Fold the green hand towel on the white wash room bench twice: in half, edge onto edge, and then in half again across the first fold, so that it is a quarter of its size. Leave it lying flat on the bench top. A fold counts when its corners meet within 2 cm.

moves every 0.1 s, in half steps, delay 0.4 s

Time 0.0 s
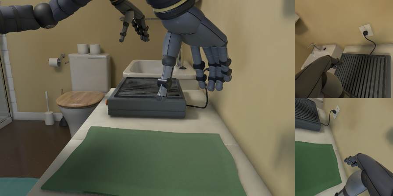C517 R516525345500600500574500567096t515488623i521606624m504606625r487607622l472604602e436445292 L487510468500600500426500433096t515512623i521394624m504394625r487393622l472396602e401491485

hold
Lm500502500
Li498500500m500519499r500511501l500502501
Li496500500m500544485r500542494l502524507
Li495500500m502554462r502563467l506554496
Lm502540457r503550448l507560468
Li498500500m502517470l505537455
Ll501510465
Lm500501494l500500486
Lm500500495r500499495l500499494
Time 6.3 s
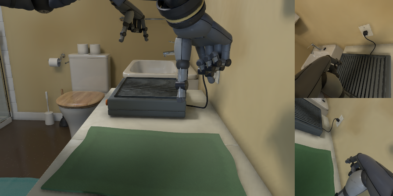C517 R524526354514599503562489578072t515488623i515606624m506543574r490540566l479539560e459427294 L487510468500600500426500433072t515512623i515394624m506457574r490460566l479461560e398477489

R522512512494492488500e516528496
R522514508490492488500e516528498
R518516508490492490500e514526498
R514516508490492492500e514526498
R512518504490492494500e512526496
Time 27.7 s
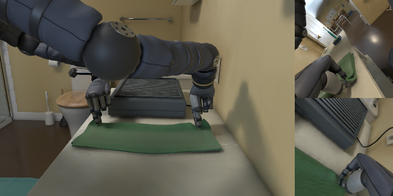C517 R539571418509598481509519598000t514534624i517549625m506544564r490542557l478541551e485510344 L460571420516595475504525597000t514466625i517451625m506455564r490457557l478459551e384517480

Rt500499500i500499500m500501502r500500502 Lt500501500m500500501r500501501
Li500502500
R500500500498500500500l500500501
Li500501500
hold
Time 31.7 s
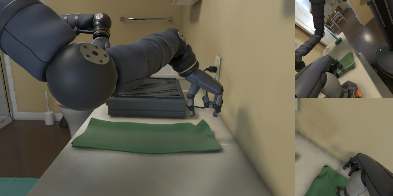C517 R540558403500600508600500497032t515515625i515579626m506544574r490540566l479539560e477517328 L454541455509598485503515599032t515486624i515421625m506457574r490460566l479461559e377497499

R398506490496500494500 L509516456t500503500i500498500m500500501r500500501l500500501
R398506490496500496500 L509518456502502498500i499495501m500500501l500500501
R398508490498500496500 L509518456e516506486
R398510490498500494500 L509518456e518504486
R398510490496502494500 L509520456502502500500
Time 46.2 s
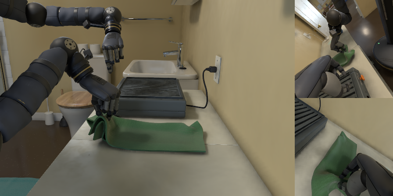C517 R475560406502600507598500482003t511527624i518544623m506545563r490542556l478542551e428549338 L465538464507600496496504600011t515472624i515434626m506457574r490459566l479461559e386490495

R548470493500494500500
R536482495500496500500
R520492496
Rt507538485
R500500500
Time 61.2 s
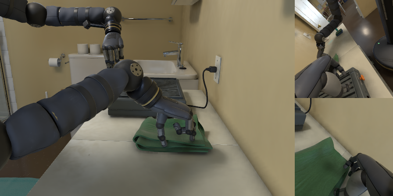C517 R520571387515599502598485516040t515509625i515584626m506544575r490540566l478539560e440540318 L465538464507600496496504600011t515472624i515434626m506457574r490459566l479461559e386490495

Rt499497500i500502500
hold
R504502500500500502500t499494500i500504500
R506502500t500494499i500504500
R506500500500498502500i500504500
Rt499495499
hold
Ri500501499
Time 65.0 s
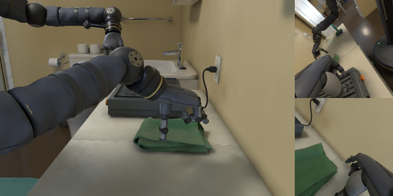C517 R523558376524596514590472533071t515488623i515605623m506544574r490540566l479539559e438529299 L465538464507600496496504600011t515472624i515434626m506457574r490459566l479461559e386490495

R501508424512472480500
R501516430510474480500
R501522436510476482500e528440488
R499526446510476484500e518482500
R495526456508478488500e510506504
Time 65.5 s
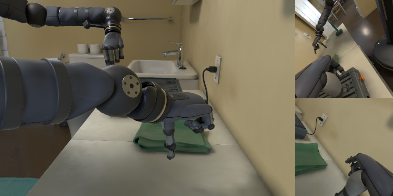C517 R523554355535588531573454550072t515488623i515606624m506544574r490540566l479539559e431503276 L465538464507600496496504600011t515472624i515434626m506457574r490459566l479461559e386490495

R496522470506484490500e506516506
R498518480504490494500e504516506
R498508490e504510504
R498502498e500500500
R500500500500500500500
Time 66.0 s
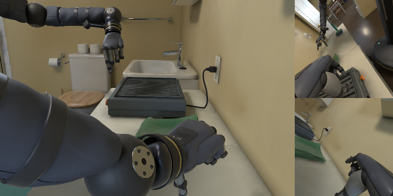C517 R523559340539579547552439560072t515488623i515606624m506544574r490540566l479539559e438489273 L465538464507600496496504600011t515472624i515434626m506457574r490459566l479461559e386490495

R500500500
hold
R500500502500500498500
R502496508500496492500
R506494516500490484500
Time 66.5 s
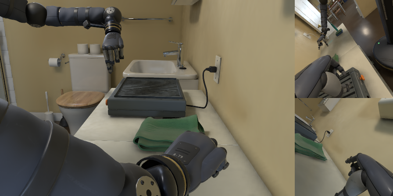C517 R523561337539577551547436561072t515488623i515606624m506544574r490540566l479539559e438491273 L465538464507600496496504600011t515472624i515434626m506457574r490459566l479461559e386490495

R510492524500486478500
R512492528498484472500
R514492530498482470500
R514494530500480470500
R514496532500480470500
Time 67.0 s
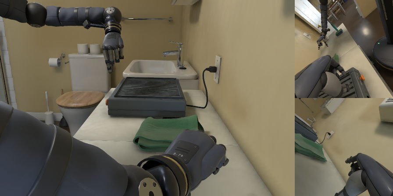C517 R524560340543573553538432563072t515488623i515606624m506544574r490540566l479539559e439494275 L465538464507600496496504600011t515472624i515434626m506457574r490459566l479461559e386490495

R514498532498482468500
R514498530500482468500
R514500530500480470500
R514502528498482472500
R514502526498484474500
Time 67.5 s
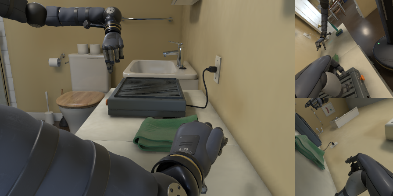C517 R527559347551561560510426567072t515488623i515606624m506544574r490540566l479539559e444501279 L465538464507600496496504600011t515472624i515434626m506457574r490459566l479461559e386490495

R510502522500486478500
R508502516500490484500
R504502508500494492500
hold
R500498500500500500500
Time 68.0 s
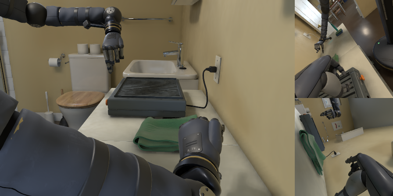C517 R531558356556547569478429566072t515488623i515606624m506544574r490540566l479539559e451509287 L465538464507600496496504600011t515472624i515434626m506457574r490459566l479461559e386490495

hold
hold
hold
R496498502498506506500t500503501i500497501
R492494504496514514500t500511503i500490503m500500498r500501498l500500499
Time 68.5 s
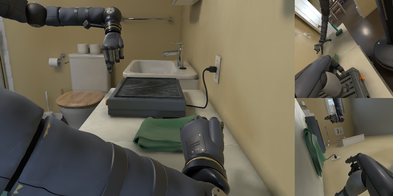C517 R532558358555542572469430565072t515488623i515606624m506544574r490540566l479539559e453511290 L465538464507600496496504600011t515472624i515434626m506457574r490459566l479461559e386490495

R488490508496520520500t500504501i500496501m500499500r499500500l500500501
R488488512496524524500t500505500i500495500m500500501
R490488514494526526500m500500501r500500501l500500501
R492490518494526528500t500503501i500496501
R494492522494526528500t500515502i500484502m500500497r500501498l501500498
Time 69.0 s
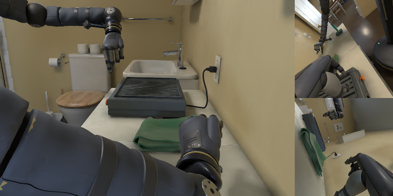C517 R531558359557549566482430569061t515495625i515599626m506544574r490540565l479539559e450508286 L465538464507600496496504600011t515472624i515434626m506457574r490459566l479461559e386490495

R494492524494526526500t500503500i500495500m500500499r500500501l501500500
R496492526494524526500t500503499i500501499r500500501
R498494528494524526500t500498498i500504498m500500501
R500494532494526526500t500499499i500498499m500500501
R501494534494526526500t500505500i500496500
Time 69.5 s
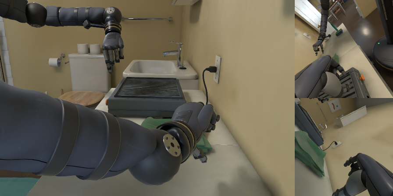C517 R529556363557566550513433573047t515504626i515587627m506544573r490541565l479539559e444503281 L465538464507600496496504600011t515472624i515434626m506457574r490459566l479461559e386490495

R501496534494526526500t500504500i500494500
R503498534494526526500t500508500i500494500
R503500536494526528500t500503500i500495500
R505500536492526528500t500506500i500495500
R507500536492526526500t500503500i500495500
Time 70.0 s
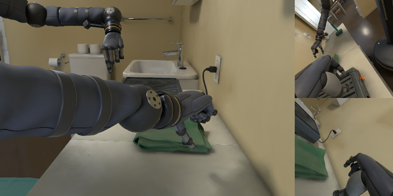C517 R529555371548581533546445569046t515505625i515588625m506543574r490540566l479539560e443505281 L465538464507600496496504600011t515472624i515434626m506457574r490459566l479461559e386490495

R507500536494524526500t500506500i500495500
R507502536494524526500t500508500i500495500
R511504536494526528500i500495500
R511506534494526528500t500503500i500495500
R511506534494526526500t500504500i500496500
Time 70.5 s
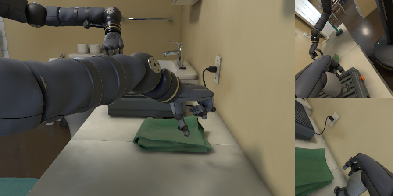C517 R529555380532593518573464558034t515512625i515579625m506543574r490540566l479539560e449514290 L465538464507600496496504600011t515472624i515434626m506457574r490459566l479461559e386490495

R512506532494526526500t500505499i500496499r500500499l500500499
R514508532494526526500t501515497i502486497m500500497r500500497l500500498
R514510530492524526500t500503499i500497500m499500500r500499500l500500499
R516510528492524526500t500508499i500492499m500500499r500500499l500500499
R516510524494526528500t499494501i499507501m500500502r500500502l500500501
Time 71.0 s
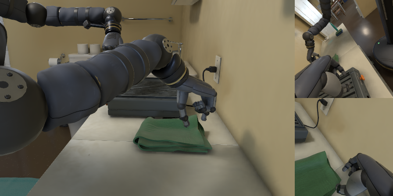C517 R532557390508599506593490536021t515522625i515571625m506543574r490540566l479539560e462523310 L465538464507600496496504600011t515472624i515434626m506457574r490459566l479461559e386490495

R516512522494526526500i499506501
R516514520494526526500r500500501
R516514516494524526500
R514514512496520522500
R510514508496516516500
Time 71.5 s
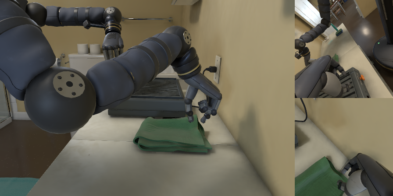C517 R535560397485599501598515515012t515527624i516566624m506543574r490540565l479539559e469525327 L465538464507600496496504600011t515472624i515434626m506457574r490459566l479461559e386490495

R502520502498510508500
R496526500
R494526500500500500500
R496520500
R498512500
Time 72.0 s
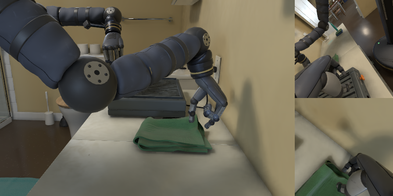C517 R537564400466594502594534496018t515523624i515570625m506543574r490540566l479539559e475524343 L465538464507600496496504600011t515472624i515434626m506457574r490459566l479461559e386490495

hold
hold
hold
R488500500
R478500500
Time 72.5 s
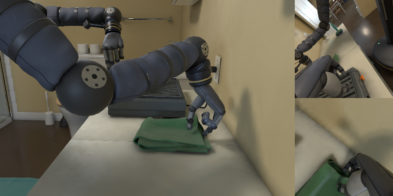C517 R536569400466594502594535496018t515523624i515570625m506543574r490540566l479539559e473525343 L465538464507600496496504600011t515472624i515434626m506457574r490459566l479461559e386490495

R476500498
R478498496
R482500490
R490500484
R496500478
R500498474
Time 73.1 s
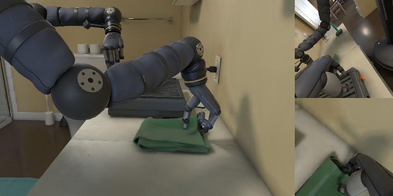C517 R532569400466594502594534496019t515523624i515571625m506543574r490540566l479539559e471527340 L465538464507600496496504600011t515472624i515434626m506457574r490459566l479461559e386490495

R502500472
R502500474
R502500480
R502500484
R502500490
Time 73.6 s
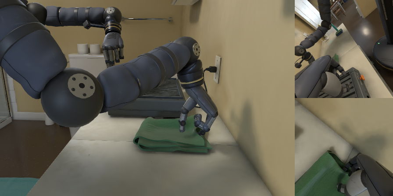C517 R530569395466594502594534495019t515523624i515571625m506543574r490540566l479539559e470527336 L465538464507600496496504600011t515472624i515434626m506457574r490459566l479461559e386490495

hold
hold
hold
R500500500t500504500i500495500
R502502500
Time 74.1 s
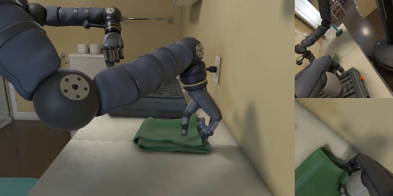C517 R531569390466594502594534496019t515523624i515571625m506543574r490540566l479539559e469527332 L465538464507600496496504600011t515472624i515434626m506457574r490459566l479461559e386490495

Rt500504500i500495500
R502502500t500503500i500495500
Rt500503500i500495500
R502500500t500503500i500495500
R502502500t500503500i501494500
R502502500t500503500i501494500
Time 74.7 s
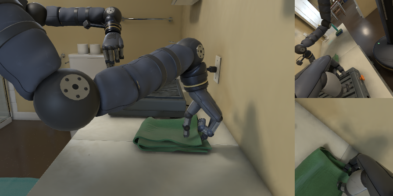C517 R531570390466594502594534496012t515528624i515566626m506543574r490540566l479539559e469527332 L465538464507600496496504600011t515472624i515434626m506457574r490459566l479461559e386490495

R502502500t500503500i501494500
Rt500503501i501494500
R502500500t500504500i501494499
Rt500505500i501494499
Rt500506500i501495499
